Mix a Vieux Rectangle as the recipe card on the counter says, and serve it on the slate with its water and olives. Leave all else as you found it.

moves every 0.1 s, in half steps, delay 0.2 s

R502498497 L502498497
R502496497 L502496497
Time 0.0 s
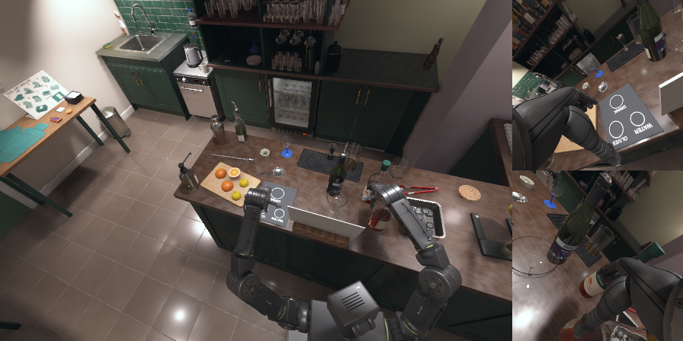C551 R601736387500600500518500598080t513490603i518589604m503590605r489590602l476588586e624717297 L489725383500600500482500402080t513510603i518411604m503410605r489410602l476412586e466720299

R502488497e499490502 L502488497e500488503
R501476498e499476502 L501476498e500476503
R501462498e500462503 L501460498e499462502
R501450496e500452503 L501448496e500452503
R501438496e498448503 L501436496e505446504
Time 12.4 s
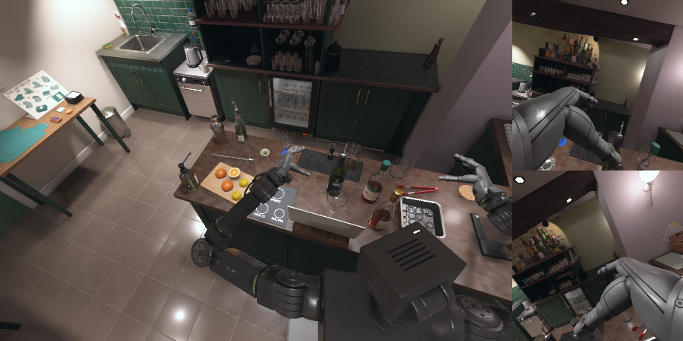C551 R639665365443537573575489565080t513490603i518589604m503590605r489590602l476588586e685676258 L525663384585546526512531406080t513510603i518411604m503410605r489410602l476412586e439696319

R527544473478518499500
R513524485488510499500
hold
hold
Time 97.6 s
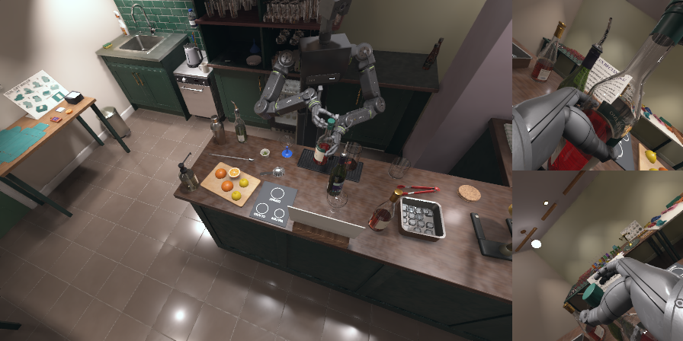C551 R566689460571508430430499428052t513507604i520573605m505572605r491534555l482533550e491720534 L561731461408526471469494595071t512503604i517415605m503425606r489424603l477421590e651737543

Rt500504500i500495500m500495500
Rt500504500i500495500m500495500
Rt500504500i500495500m500495500
Rt500504500i500494500m500495500
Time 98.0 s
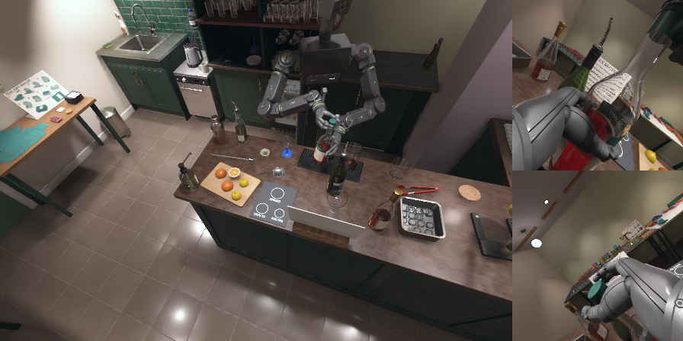C551 R569689457571509430430498428040t513513604i520567605m505565605r491534555l482533550e493720532 L562731461408525471469494595071t513503604i516415605m503425606r489425603l477421590e651737543

Ri500494500m500495500
Rt500503500i500494500m500495500 Lt504443490i500535501m501520496
Rt500503500i500494500m500495500
Rt500504500i500494500m500495500
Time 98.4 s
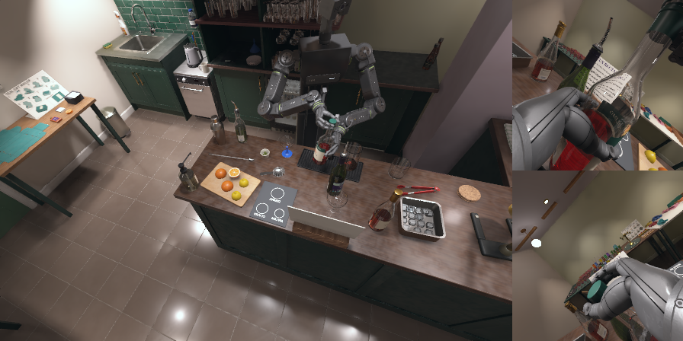C551 R569689457571509430430498428030t513517604i520560606m505559605r491534555l482533550e493720532 L562731461408525472469494595071t513503604i516415605m503425606r489425603l477421590e651737543

Ri500494500m500495500
Rt500504500i500494500m500495500
Rt500504500i500494500m500495500 Lt503443490i502535501
Rt500499500i499499499m500495500
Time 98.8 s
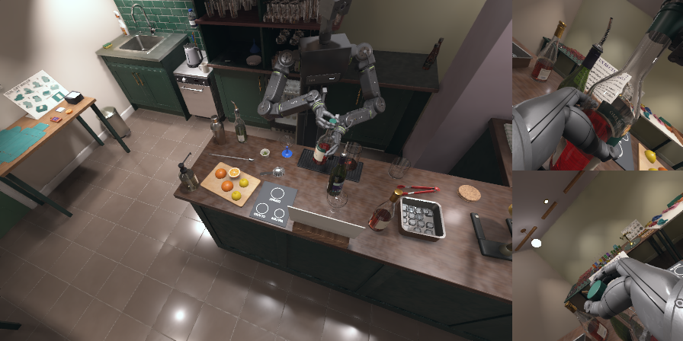C551 R569689457571509430430498428020t513520604i520553606m505553605r491534555l482533550e493720532 L562731461408525472469494595071t513503604i515415605m503425606r489425603l477421590e651737543

Rm500495500
Rt501513497i498492498m500496498
Rt504536485i497481493m499487492r500501498l500501499
Rt507550467i495472485m498478484r500500498l500500498
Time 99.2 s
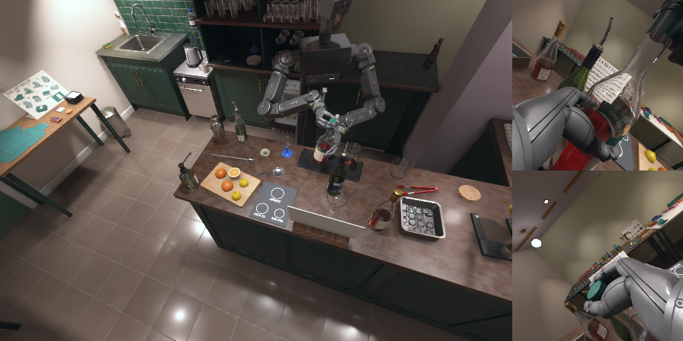C551 R569689457571509430430499428018t513520604i520551605m505549606r491533555l482533550e493720532 L562731461407525472469493595071t513503604i516415605m503425606r489425603l477421590e651737543

Rt508550462i494471483m498477483r500500498
R502496504498500499500t508549462m499478484r500501498l501500498
Rt508548463m498479485r500501498l501501498
hold
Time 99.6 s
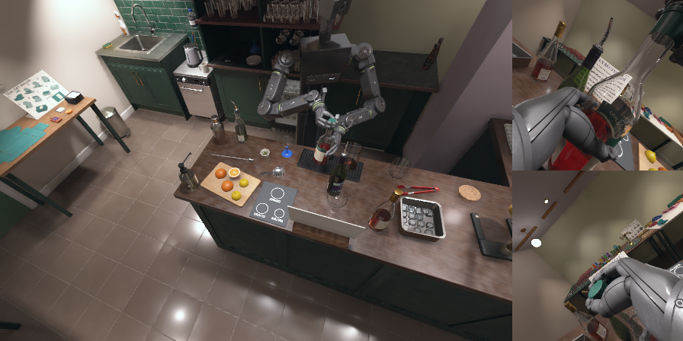C551 R569689457571509430430498428008t513526603i520547604m505545603r491536551l482533548e493720532 L562731461408525472469494595071t511503604i517415605m503425606r489424603l477421590e651737543

Rl500500498
hold
hold
R505498504501496496500r500499499l500500498
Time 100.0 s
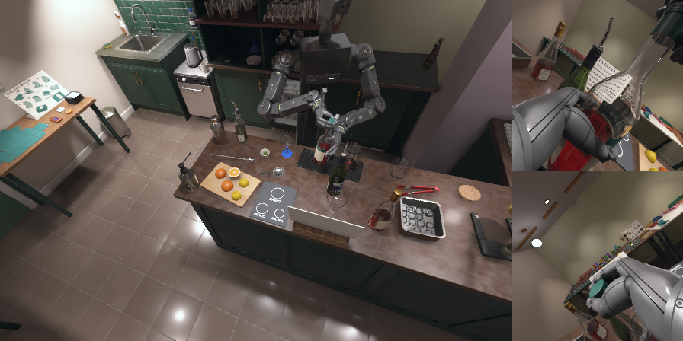C551 R569689457571509430430498428007t513526603i520547604m505545603r491538550l482533546e493720532 L562731461408525471469494595071t511503604i517415606m503425606r489424603l477421590e651737543

R508498503502490494500
R508498503502480494500
R505498504502470494500e463482510
R502498504502462494500
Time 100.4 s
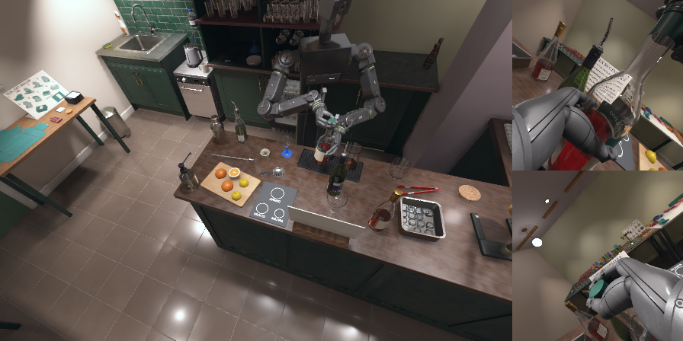C551 R569689457573509433432499426008t512525603i520546604m505545603r491538549l482533544e492719533 L562731461408525471469494595071t511503604i517415605m503425606r489424603l477421590e651737543

R502498504502458494500i494475486r500499499l500501500
R504498505502456494500
R504498505502456494500i495477487m498482487r500499499
R504496505503456492500
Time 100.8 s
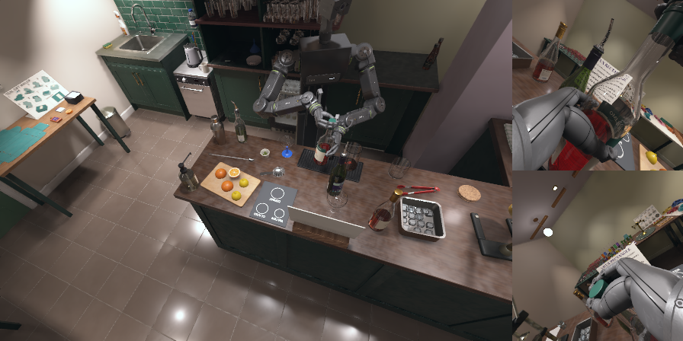C551 R570689458585509449449501414005t513525603i520544603m505543602r491537547l482534543e484714535 L562731460408525471468494595071t511503604i517415605m503425606r489424603l477421590e651737543

R505496506503456492500
R504496508503454492500
R506498509503452492500e465418494
R506498509504452491500e469396488 Li500534501m500520497
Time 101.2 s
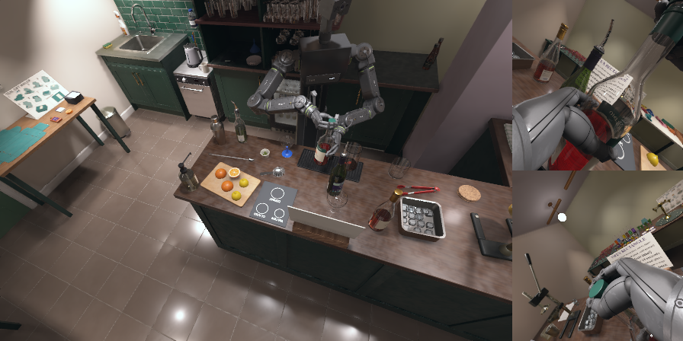C551 R570689459595510470469503405006t513525603i520545604m505543603r491537546l482534543e477707536 L562731460408526469467494594071t511503604i517415605m503424606r489424603l477421590e650737544

R509498509504454491500e476360482
R502496504504466491500e487368483
R499494502
R499496502503492492500
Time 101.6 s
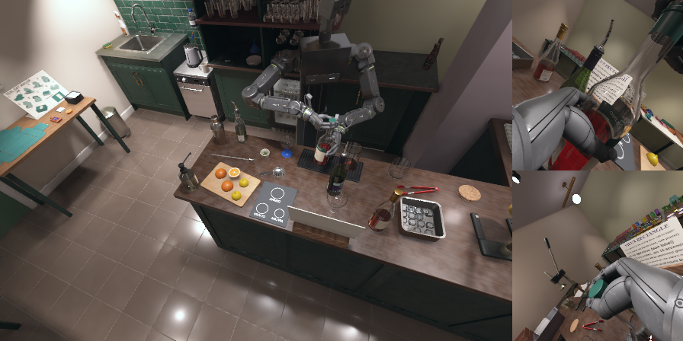C551 R571689460599509495495504400006t513525603i520545604m505543603r491536544l482534543e472686534 L562731461408525470468494594071t510503604i516415605m503425606r489424603l477421590e651737544

hold
hold
hold
Lt507442490i500534501m501519497
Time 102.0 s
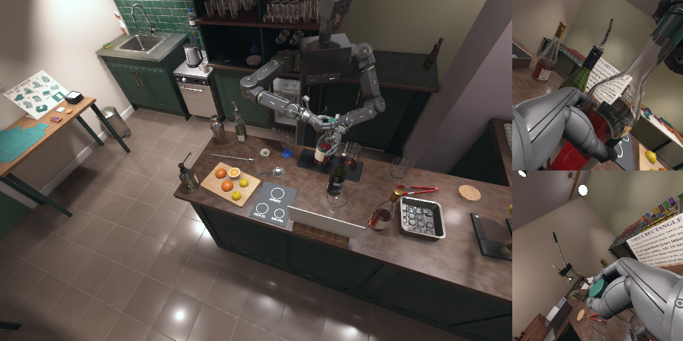C551 R570689460600508501500505400005t513526603i520545604m505542603r491536544l482534543e472681534 L562731461408525471469494595071t510503604i516415605m502425606r488424603l477421590e651737543

hold
hold
hold
hold
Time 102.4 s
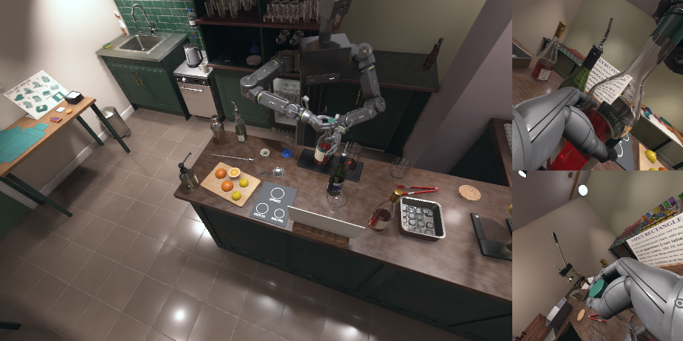C551 R570689460600508501500505400005t513526603i520545604m505542603r491536544l482534543e472680534 L562731461408526471469494595071t511503604i516415605m502425606r488424603l477421590e651737543

hold
hold
hold
hold
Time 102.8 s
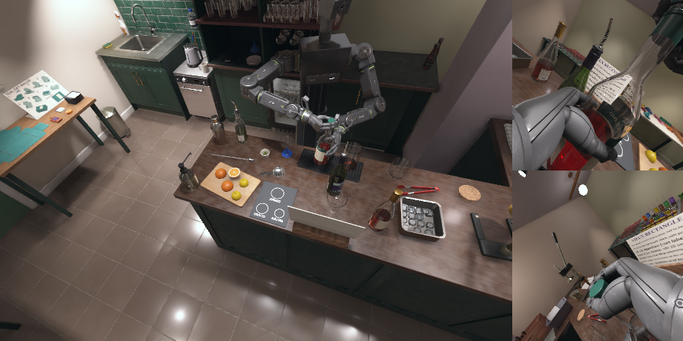C551 R570689460600508501501505400005t513526603i520545604m505542603r491536544l482534543e472680534 L562731461408526471469494595071t511503604i516415605m502425606r488424603l477421590e651737543

hold
hold
hold
hold
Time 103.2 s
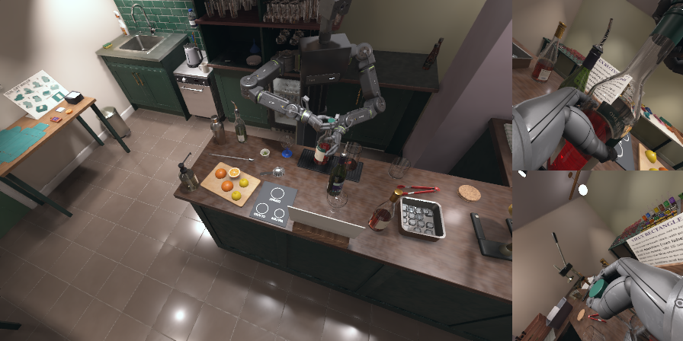C551 R570689460600508501501505400005t513526603i520545604m505542603r491536544l482534543e472680534 L562731461408526471469494595071t511503604i516415605m502425606r488424603l477421590e651737543

hold
hold
hold
hold
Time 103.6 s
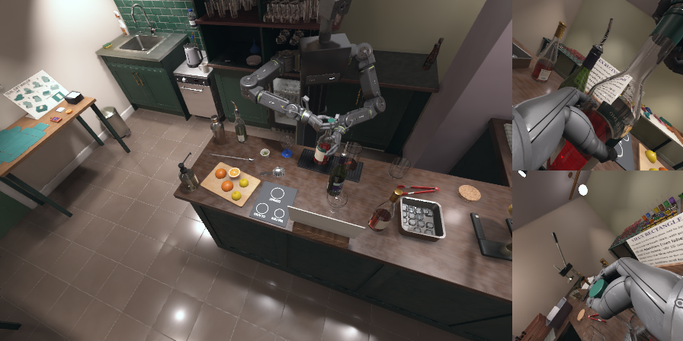C551 R570689460600508501501505400005t513526603i520545604m505542603r491536544l482534543e472680534 L562731461408526471469494595071t511503604i516415605m502425606r488424603l477421590e651737543

hold
hold
hold
hold
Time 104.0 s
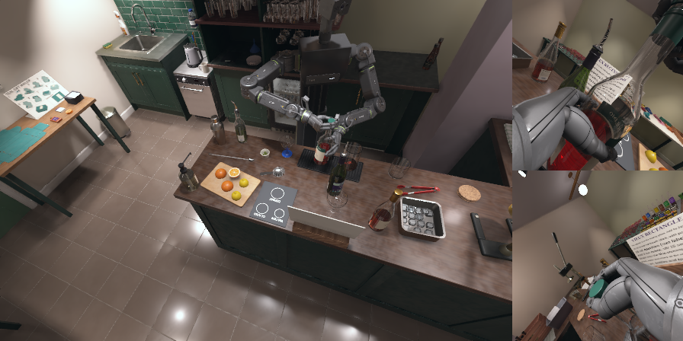C551 R570689460600508501501505400005t513526603i520545604m505542603r491536544l482534543e472680534 L562731461408526471469494595071t511503604i516415605m502425606r488424603l477421590e651737543

hold
hold
hold
hold
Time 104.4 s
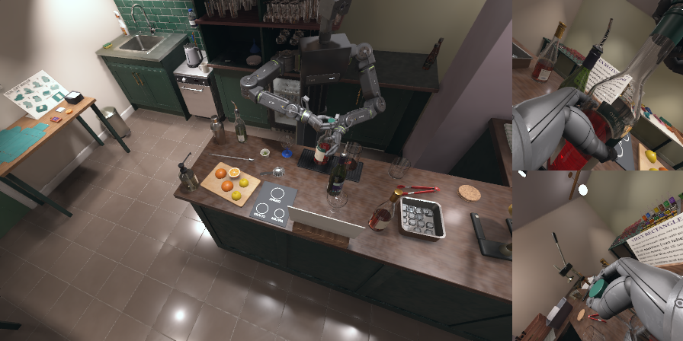C551 R570689460600508501501505400005t513526603i520545604m505542603r491536544l482534543e472680534 L562731461408526471469494595071t511503604i516415605m502425606r488424603l477421590e651737543

hold
hold
hold
Rt507547465i494477487l500501500
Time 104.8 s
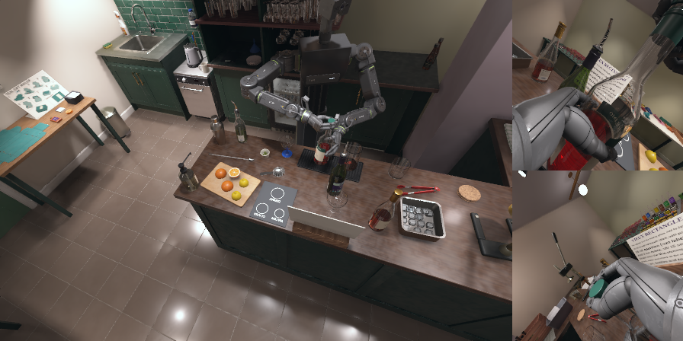C551 R570689460600508501501505400005t513526603i520545604m505542603r491536544l482534543e472680534 L562731461408526471469494595071t511503604i516415606m502425606r488424603l477421590e651737543

hold
hold
Ri494478488
Lt508442490i500533501r500510500
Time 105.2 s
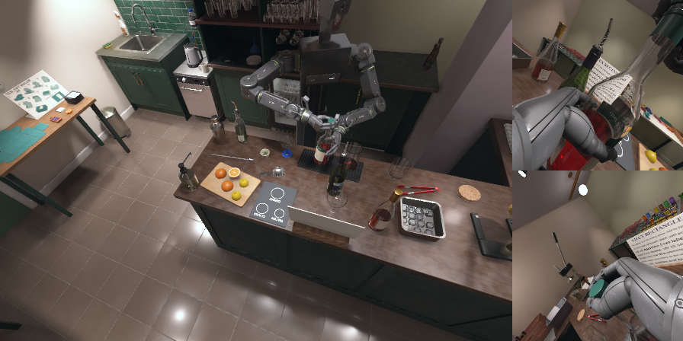C551 R570689460600508501501505400005t513526603i520545604m505542603r491536544l481535543e472680534 L562731461408526471469494595071t511503604i516415606m502425606r488424603l477421590e651737543

hold
hold
hold
hold
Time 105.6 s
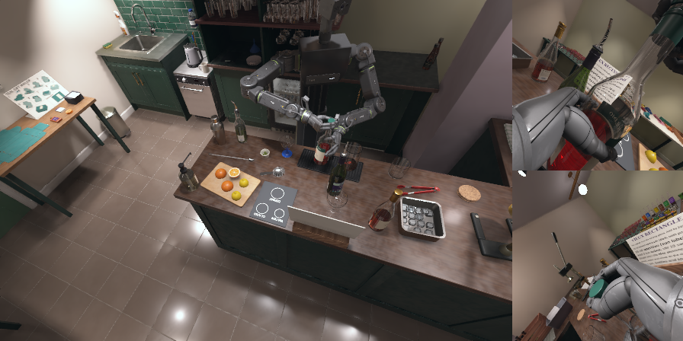C551 R570689460600508501501505400005t513526602i520546604m505542603r491536544l481535543e472680534 L562731461408526471469494595071t511503604i515415605m502425606r488424603l477421590e651737543

hold
hold
hold
hold
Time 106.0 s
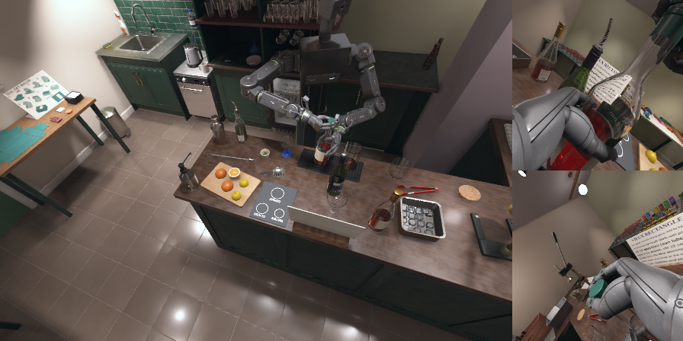C551 R570689460600508501501505400005t513526602i520546604m505542603r491536544l481535543e472680534 L562731461408526471469494595071t511503604i515415605m502425606r488424603l477421590e651737543

hold
hold
R504498505500500500500
hold
